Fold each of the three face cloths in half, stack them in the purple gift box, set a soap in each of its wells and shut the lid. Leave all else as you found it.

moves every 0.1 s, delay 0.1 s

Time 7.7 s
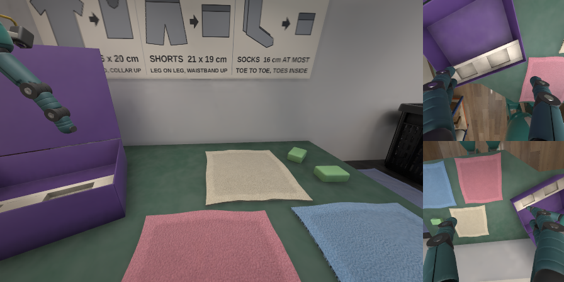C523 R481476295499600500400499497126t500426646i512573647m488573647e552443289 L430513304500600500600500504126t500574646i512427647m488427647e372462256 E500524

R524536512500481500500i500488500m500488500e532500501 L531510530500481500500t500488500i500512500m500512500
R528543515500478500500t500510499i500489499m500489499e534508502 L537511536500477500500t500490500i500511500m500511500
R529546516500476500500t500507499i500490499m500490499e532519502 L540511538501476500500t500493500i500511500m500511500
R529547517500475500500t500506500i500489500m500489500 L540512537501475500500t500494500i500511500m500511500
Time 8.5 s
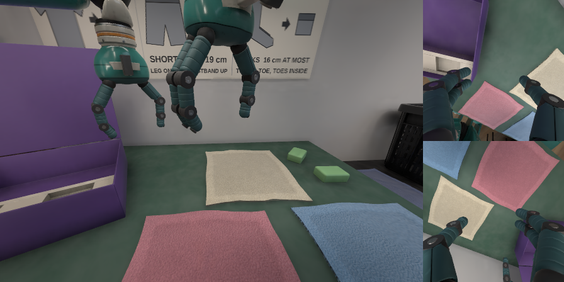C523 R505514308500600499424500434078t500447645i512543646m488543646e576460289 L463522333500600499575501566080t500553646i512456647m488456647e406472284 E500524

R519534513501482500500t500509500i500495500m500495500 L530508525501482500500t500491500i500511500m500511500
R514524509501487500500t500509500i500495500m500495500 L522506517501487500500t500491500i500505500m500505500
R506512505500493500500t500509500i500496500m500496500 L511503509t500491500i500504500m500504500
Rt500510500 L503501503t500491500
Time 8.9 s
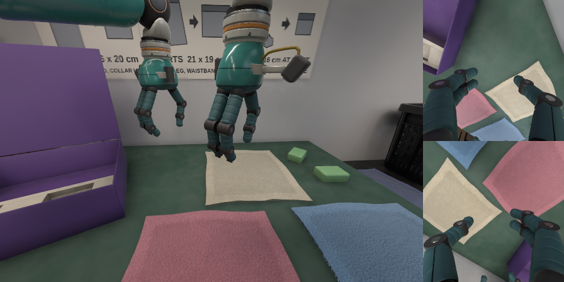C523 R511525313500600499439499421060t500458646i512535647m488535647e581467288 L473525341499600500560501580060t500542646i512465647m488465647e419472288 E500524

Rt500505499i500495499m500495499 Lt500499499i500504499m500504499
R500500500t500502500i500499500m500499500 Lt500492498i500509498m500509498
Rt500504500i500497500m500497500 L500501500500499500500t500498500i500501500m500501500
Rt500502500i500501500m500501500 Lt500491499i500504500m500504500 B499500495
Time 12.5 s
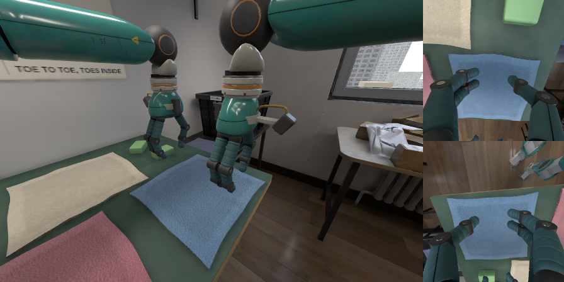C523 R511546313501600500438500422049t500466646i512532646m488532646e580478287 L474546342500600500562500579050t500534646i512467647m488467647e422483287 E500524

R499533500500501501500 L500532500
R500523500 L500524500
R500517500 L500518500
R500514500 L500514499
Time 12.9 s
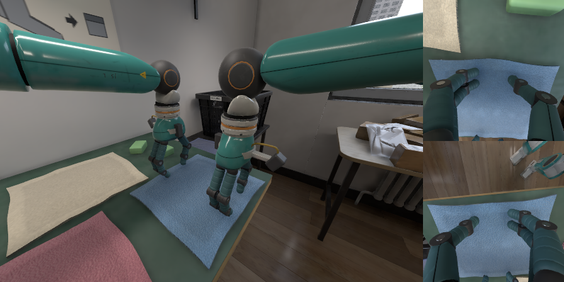C523 R511557312500600500437500422049t500466646i512532646m488532646e579485286 L474557342500600500563500578050t500534646i512467647m488467647e424488286 E500524

R500508500 L500508500
hold
R500501500
hold
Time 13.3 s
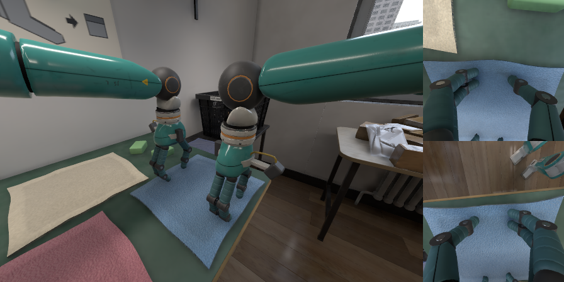C523 R511560312500600500437500422049t500466646i512532646m488532646e579486286 L474559342500600500563500578050t500534646i512467647m488467647e424489287 E500524

hold
Ri500501501
R500501500
R500504501m500501501
R500505501i500502500
hold
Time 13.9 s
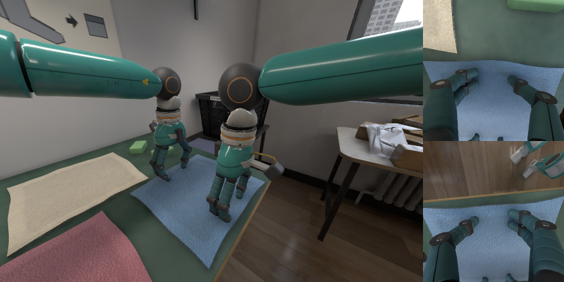C523 R511560313500600500438499422049t500466645i512532646m488532647e579487286 L474559342500600500563500578050t500534646i512467647m488467647e424489287 E500524

R500504500
Rm500502500
hold
Rt500505500i500496501m500495500 Lt500495500i500505500m500505500
hold
Rt500505500i500495500 Lt500495500
Rt500505500i500495500m500495500 Lt500495500i500505500m500505500
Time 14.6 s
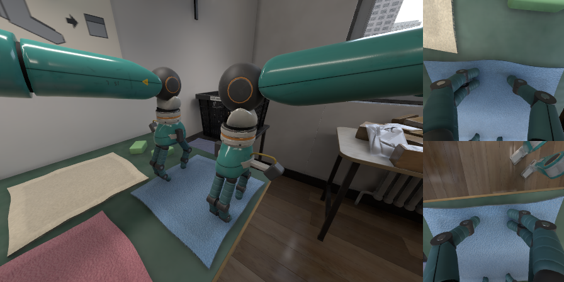C523 R511560312499600499438499422045t500469646i512531647m488530647e579487286 L474559342500600500563500578045t500531646i512469647m488469647e424489287 E500524

Rt500505500i500495500m500495500 Lt500495500i500505500m500505500
Rt500505500i500495500m500495500 Lt500495500i500505500m500505500
Rt500505500i500495500m500495500 Lt500495500i500505500m500505500
Rt500505500i500495500m500495500 Lt500494500i500505500m500505500
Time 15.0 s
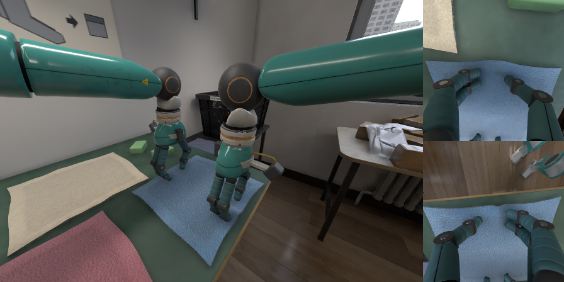C523 R511560312499600500438499422037t500473646i512528646m488526647e579487286 L474559342500600500563500578037t500527646i512473646m488472647e424489287 E500524

Rt500505500m500495500 Lt500494500i500505500m500505500
Rt500505500i500495500m500495500 Lt500494500i500505500m500505500
Rt500505500m500495500 Lt500494500i500505500m500505500
Rt500506500i500496500m500495500 Lt500494500i500505500m500505500
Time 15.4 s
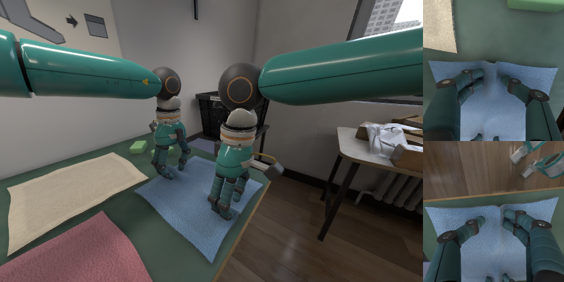C523 R511560312499600500438499422028t500478646i512524646m488522647e579487286 L474559342500600500563500578027t500521646i512477646m488477647e424489287 E500524

Rt500506500i500496500m500495500 Lt500494500i500505500m500505500
Rt500506500i500496501m500495500 Lt500494499i500505500m500505500
Rt500506500i500496501m500495500 Lt500494499i500505500m500505500
Rt500506500i500495500m500494500 Lt500494500i500505500m500505500
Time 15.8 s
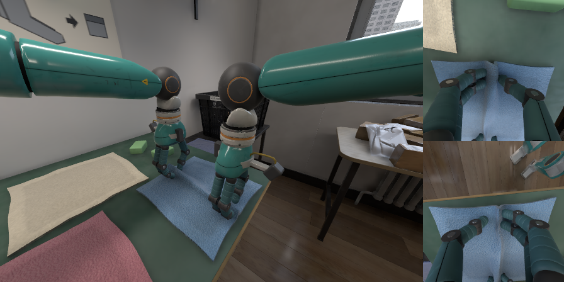C523 R511560312499600500438499422019t500484646i512521647m488518647e579487286 L474559342500600500563500578016t500515646i512482646m488481647e424489287 E500524

Rt500506500i500494500m500494500 Li500505500m500505500
Rt500506500i500494500m500494500 Lt500495500i500505500m500505500
Rt500507500i500494500m500494500 Lt500494500i500505500m500505500
Rt500507499i500494499m500493499 Lt500494500i500505500m500506500
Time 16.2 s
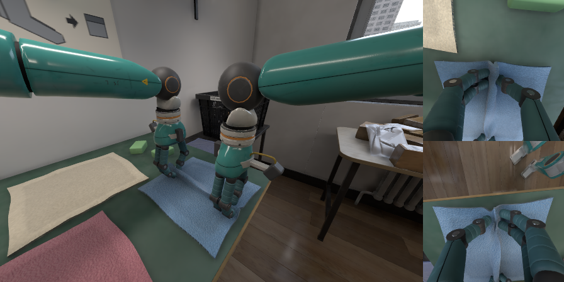C523 R511560312499600500438499422008t500490646i512517647m488514647e579487286 L474559342500600500563500578007t500510646i512486647m488485647e424489287 E500524

Rt500507499i500494500m500493499 Lt500499500i500505500
Rt500502499i500494500m500497499 Lt500500499i500506500m500502499
Ri500494500 Li500507500
Rt500509496i500495497m500493497 Lt500497499i500502499m500503499
Rt500518492i500489495m500486495 Lt500488495i500508496m500509497
Rt500525486i500483492m500480491 Lt500480490i500514493m500515494
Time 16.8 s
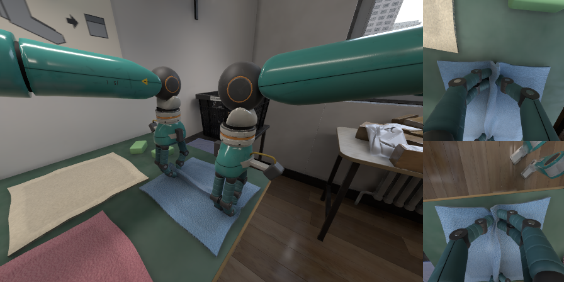C523 R511560312499600500438500422003t500492646i512512647m488513647e579487286 L474558342500600500563500578005t500510646i512489647m488487647e424489287 E500524

Rt500525485i500482492m500478490 Lt500475486i500519491m500520491
Lt500478487
hold
hold
R502494501 L500493500
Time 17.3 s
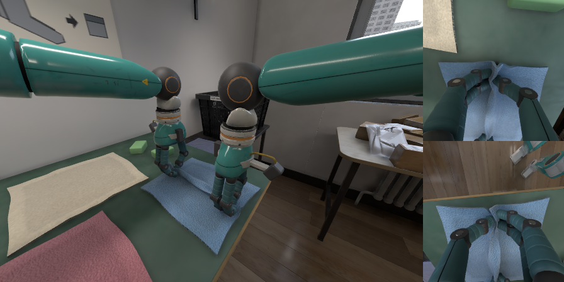C523 R511560312499600500438500422001t500494646i512512646m488513647e579487286 L474559342500600500563500578000t500506645i512490646m488489646e424489287 E500524

R502484501e502487503 L500483500
R501473501 L500472501
R500467499 L500466500500499499500
R500459499500499500500 L499458500
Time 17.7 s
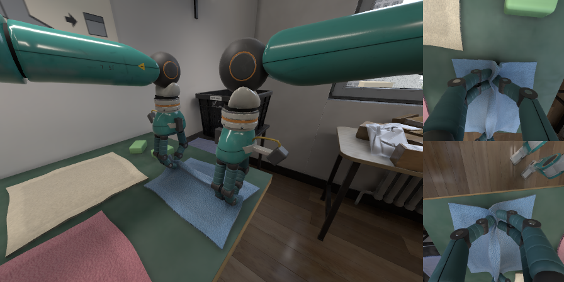C523 R511549313500600500437500422001t500494646i512511646m488512647e580480287 L474548342500600500562500578000t500506645i512490646m488490646e421483287 E500524

R500453500 L500453499
R501450500 L500449500
R501450500 L500449499
R501449502500496499500 L497448498500496500500
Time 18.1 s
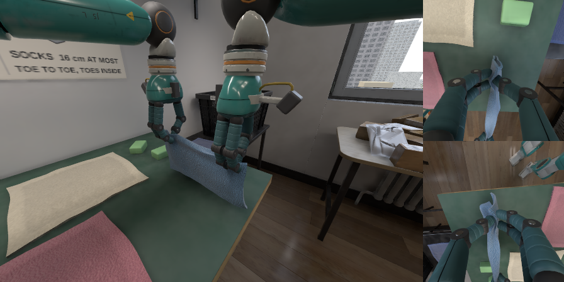C523 R511528313499600500438500422001t500494646i512511646m488512647e581469288 L474526341500600500562500579000t500506645i512490646m488490646e420473289 E500524

R501452506501490498500 L492452495501490499500
R500463517502478498500 L483462487502478498500
R498475526503468498500e489483502 L476475479503468498500
R497487527503469498500 L477487479503468498500
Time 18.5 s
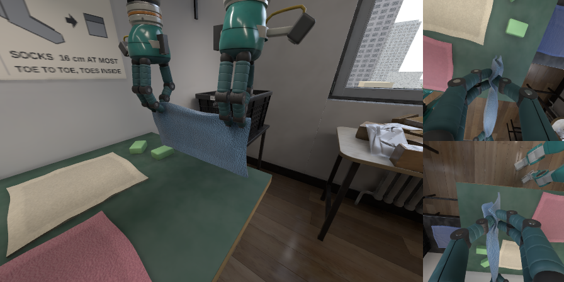C523 R511511320501600503464503407001t500494646i512511646m488512647e578459289 L468510336502600504536496593000t500506644i512491646m488490646e410465286 E500524

R496493522503475499500 L484493483503475499500
R498498512502486499500 L493498491501486500500
hold
hold
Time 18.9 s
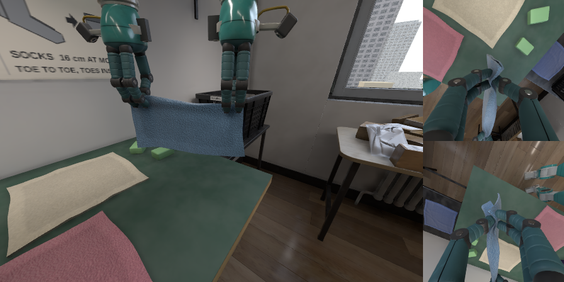C523 R510509326501600507486507401000t500494646i512511646m488512647e576458289 L464508332501600507513493599000t500506644i512491646m488490646e403465283 E500524

L500501500
hold
hold
R500501500
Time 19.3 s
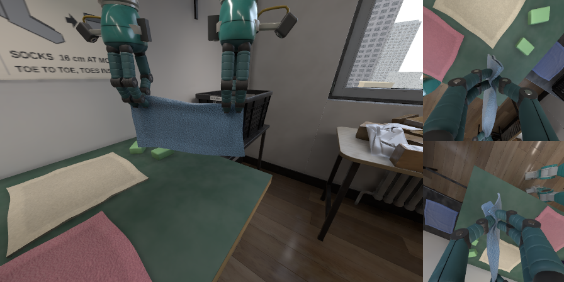C523 R510509326501600507486507401000t500494646i512511646m488512647e576458289 L464508332501600507513493599000t500506644i512491646m488490646e404465283 E500524

R500502500
hold
hold
hold
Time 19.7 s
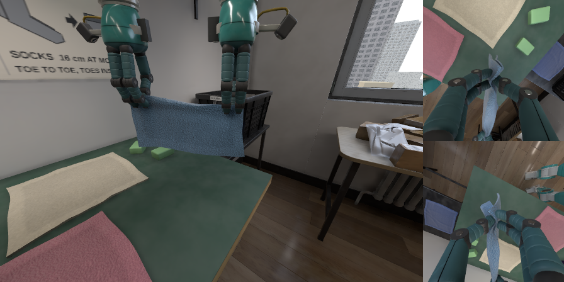C523 R510509326501600507486507401000t500494646i512511646m488512647e576458289 L464508332501600507513493599000t500506644i512491646m488490646e404465283 E500524

hold
B500500501
B500501506
B500502514
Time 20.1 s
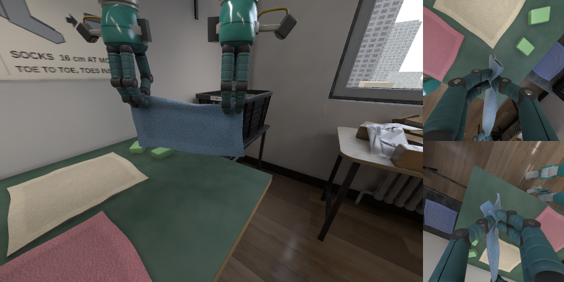C523 R510509326501600507486507401000t500494646i512511646m488512647e575458289 L464508332501600507513493599000t500506644i512491646m488490646e403465283 E500524

B500503524
B500505532
B500506540
B499507547
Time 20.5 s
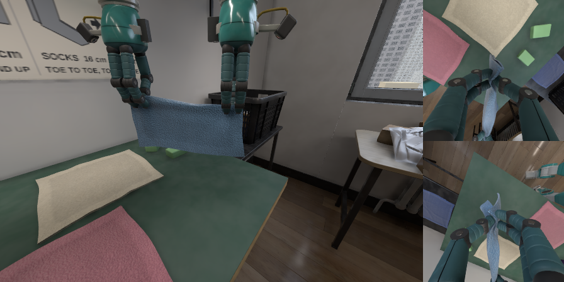C523 R510509326501600507486507401000t500494646i512511646m488512647e575458289 L464508332501600507513493599000t500505644i512491646m488490646e403465283 E500524

B499508554
B499509561
B500509566
Rm500480491 B500510570
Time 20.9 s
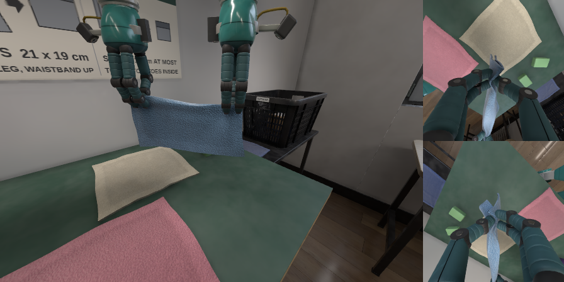C523 R510509326501600507486507401000t500494646i512511646m488512647e576458289 L464508332501600507513493599000t500505644i512491646m488490646e404465283 E500524

B499511575
B499512579
B499512581
B499512583
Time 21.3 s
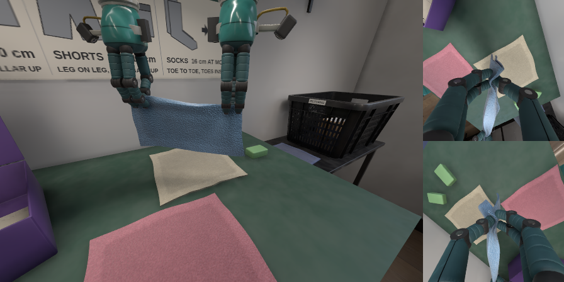C523 R510509326501600507486507401000t500494646i512510646m488512647e576458289 L464508332501600507513493599000t500505644i512491646m488490646e404465283 E500524

B498512584
B498512583
B499511581
B499511580
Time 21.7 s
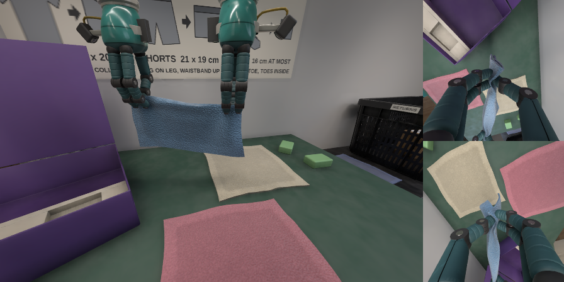C523 R510509326501600507486507401000t500494646i512510646m488511647e576458289 L464508332501600507514493599000t500505644i512491646m488490646e404465283 E500524

B499511577
B499511572
B500510567
B500509562
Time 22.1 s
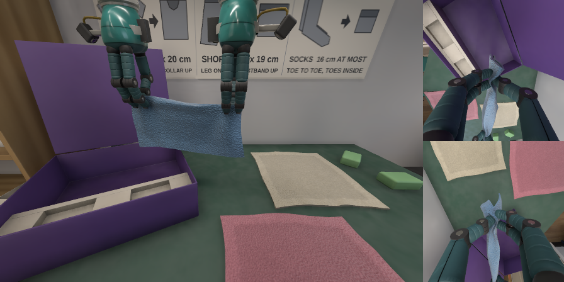C523 R510509326501600507486507401000t500494646i512510646m488511647e576458289 L464508332501600507514493599000t500505644i512491646m488490646e404465283 E500524

B499508557
L500500500 B499507549
B500506541
B500505534
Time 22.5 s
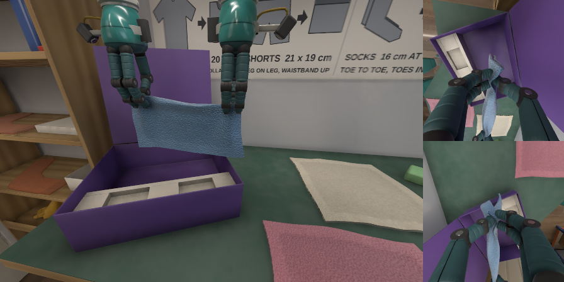C523 R510509326501600507486507401000t500494645i512510646m488511647e576458289 L464508332501600507514493599000t500505644i512491646m488490646e404465283 E500524

B500504526
R501500500 B500502518
B500501509
hold
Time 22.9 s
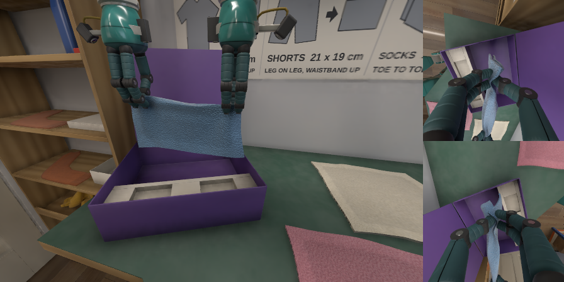C523 R510509325501600507486507401000t500494645i512510646m488511647e576458289 L464508332501600507514493599000t500505644i512491646m488490646e404465283 E500524

hold
hold
hold
hold
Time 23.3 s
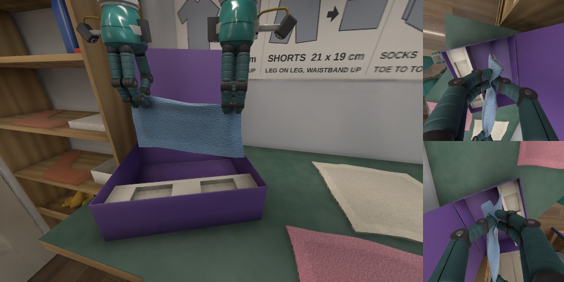C523 R510509325501600507486507401000t500494645i512510646m488511647e576458289 L463508332501600507514493599000t500505644i512491646m488490646e404465283 E500524

R500500500
hold
L500500500
hold
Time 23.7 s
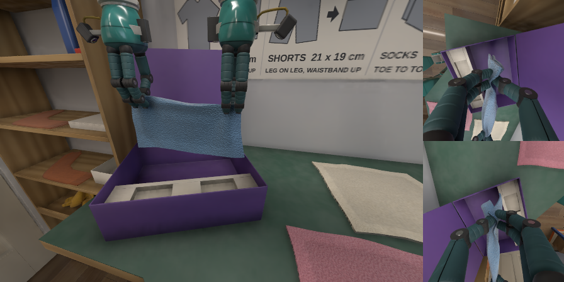C523 R510509326501600507486507401000t500494645i512510646m488511647e575458289 L464508332501600507514493599000t500505644i512491646m488490646e404465283 E500524

R497500508500491500500 L496500495500492500500
R492501520500480500500 L491501489501481500500
R489507530503479500500 L489508496503479500500
R490516535507485501500 L491516511506485500500
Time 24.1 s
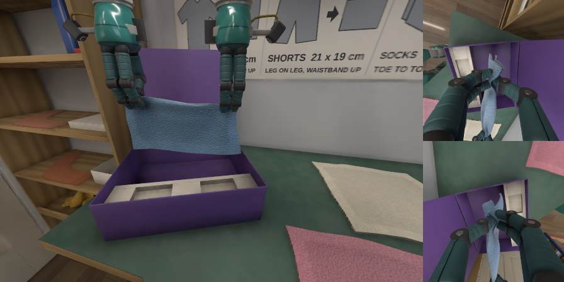C523 R507510333500600508507508401000t500494645i512510646m488511647e571459290 L461509330499600509493491599000t500505644i512491646m488490646e400465281 E500524

R492523535509492501500 L493522524508492501500
R494525534510497501500 L495524530510497502500
R495525532511500502500 L495526531510500502500
R496527530511500502500 L495527529510500501500
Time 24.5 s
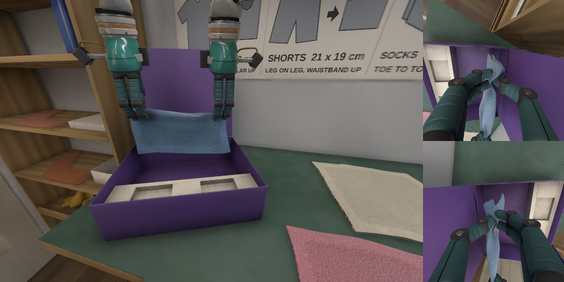C523 R504520348497598522514522403000t500494645i512510646m488511647e566465291 L458519342497598522487478597000t500505644i512492646m488490646e401470282 E500524

R496529522509500501500 L496528521509500501500
R498530512506500501500 L498530512507500501500
R500528501 L500528501
R502525492e507510499 L501524492500500500500
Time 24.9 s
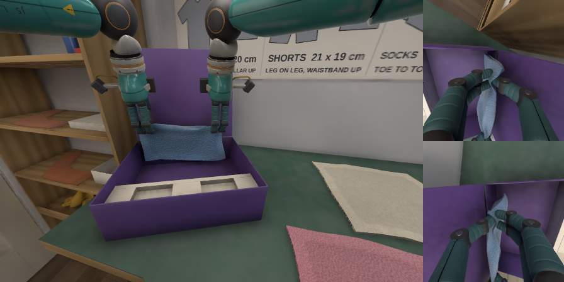C523 R504533354496595530514530406000t500494646i512510646m488511647e565472291 L457531347496595531486469594000t500505644i512492646m488490646e401477281 E500524

R502520486498500500500 L502520486497500500500
R503516483495500499500 L503517483495500499500
R503514481493500499500 L503515481493500499500
R503515481492500499500 L503515481492500499500
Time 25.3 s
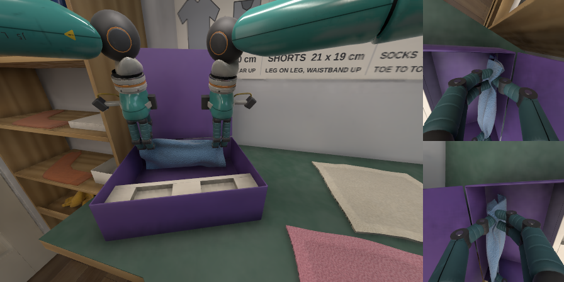C523 R505540347497597524514525404000t500494645i512510646m488511647e567475290 L458539341496597524486475596000t500505644i512492646m488490646e400480280 E500524

R503516482492500499500 L503516481492500498500
R502518482491500499500 L502518482492500498500
R502518483491500498500 L502518484491500499500
R502519485491500498500 L502519485490500499500
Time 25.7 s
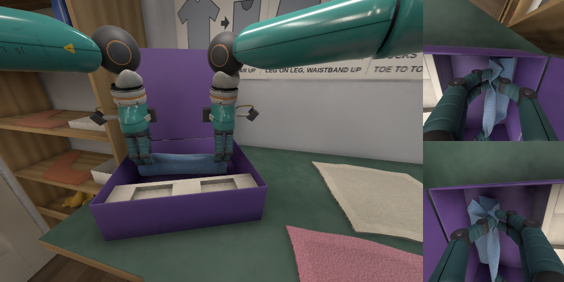C523 R506548339499599512514512402000t500494645i512510646m488511647e567479290 L459547333498599512486488598000t500505644i512491646m488490646e400484279 E500524

R502518487491500499500 L502518486491500498500
R502517488491500499500 L502517488492500498500
R501511491494500499500 L501512492494500499500
hold
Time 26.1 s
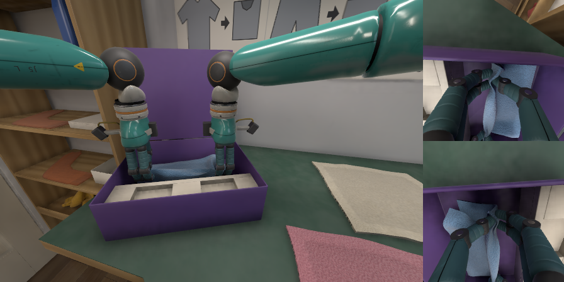C523 R506555334500600500514500401000t500495645i512510646m488512647e565483289 L460553327500600500486500599000t500505644i512491646m488490646e402488279 E500524

hold
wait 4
R501500501
hold
hold
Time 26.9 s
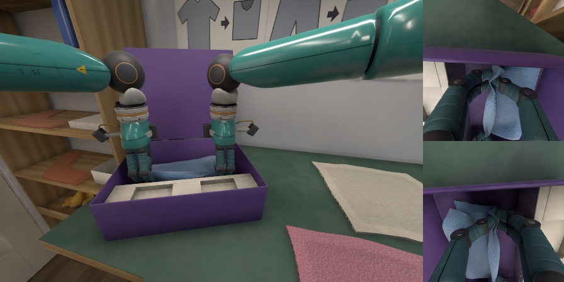C523 R507555334500600500514500401000t500495645i512510646m488512647e565483289 L460553327500600500486500599000t500505644i512491646m488490646e402488279 E500524

R500500500
Rt500518490i500488495m500484493 Lt500485491i500513494m500513494
Rt500501497i500499499m500497497 Lt500500498i500500498m500501498
Rt500485500i500510501m500508499 Lt500515501i500489500m500490500
Rt500482500i500513501m500511499 Lt500519502i500486501m500487501
Rt500482500i500514501m500512500 Lt500518502i500486501m500487501
Rt500492500i500506500m500506500 Lt500508500i500493500m500494500
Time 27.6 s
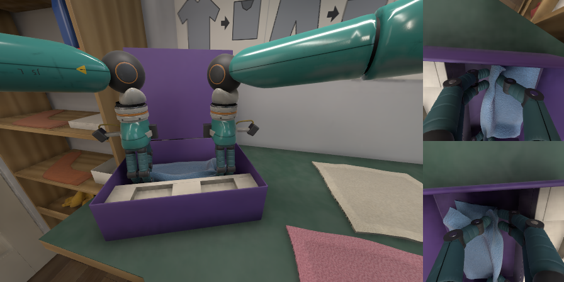C523 R507555334500600500514500401022t500480645i512519646m488519646e565483289 L460553327500600500486500599023t500520645i512481647m488480646e402488279 E500524

Rt500498500i500503500 Lt500502500i500498500m500498500
Lt500499500
R500495497496500499500 L501496498496500500500m500501500
R501490494491500499500i500499500 L501490494491500499500
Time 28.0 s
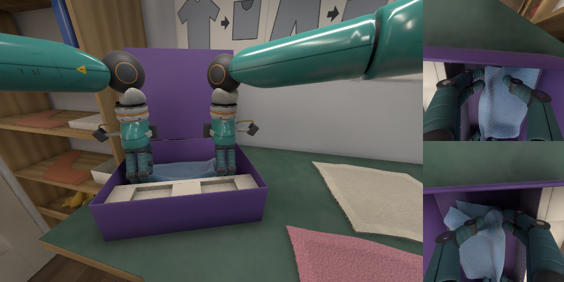C523 R507555334500600500514499401031t500475645i512523646m488523646e564483289 L460553327500600499486501599031t500525646i512477647m488476646e402487279 E500524

R501483491489499499500 L502483491490500498500
R502479489491499499500 L502479489492500498500
R502469491497500499500i500501500 L501469492
R502458496503500500500e512475503 L501459496502500501500
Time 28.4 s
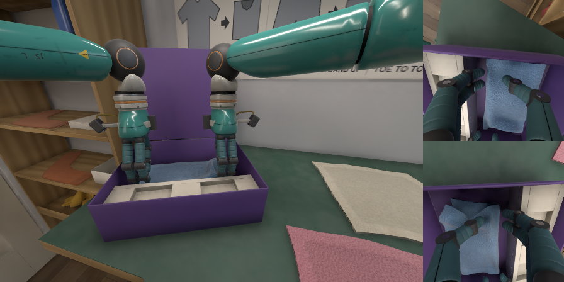C523 R507547329502599486514486402030t500475645i512522646m488523646e563479290 L461545323502599487486513598030t500524646i512477647m488477646e402483280 E500524

R503453500506501501500 L504453501506500501500
R507455503507502501500 L507454506507501501500
R512469508507503501500 L511469512507503501500
R517487513506504500500 L515486518506504501500
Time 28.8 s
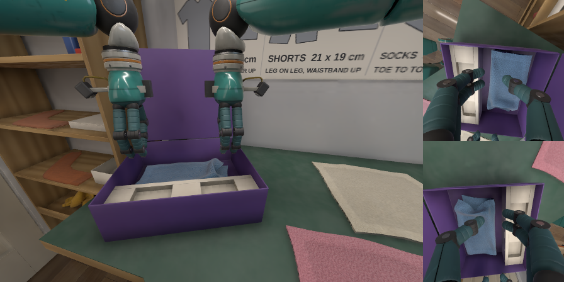C523 R509528330500600496513496401030t500475645i512523646m488523646e571469290 L463526324501600496487505599030t500524646i512477647m488477646e403474282 E500524

R514498511503503500500 L512498515503503501500
L506500508
hold
hold
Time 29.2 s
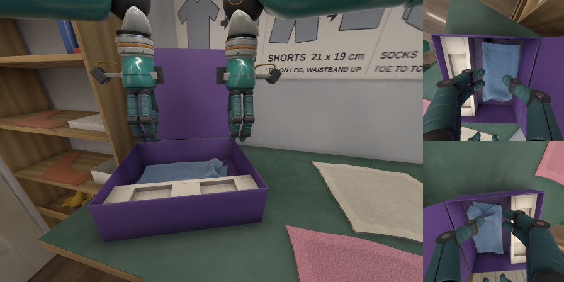C523 R514526334500600499509499400030t500475645i512523646m488523646e573468290 L467525329500600499491501600030t500524646i512477647m488477646e406474284 E500524

hold
hold
hold
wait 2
R513500500 L509503503500488499500t500506500i500494500m500494500
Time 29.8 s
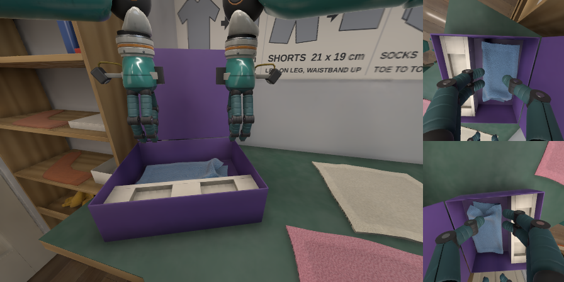C523 R513526334500600499509499400030t500475645i512523646m488523646e573468290 L467525329500600500491500600030t500524646i512477647m488477646e406474284 E500524

R528500501 L518506507499476499500
R541500502 L526509510498467499500
R547500502e536496488 L529509511498461499500
R547500502 L529510511498459499500
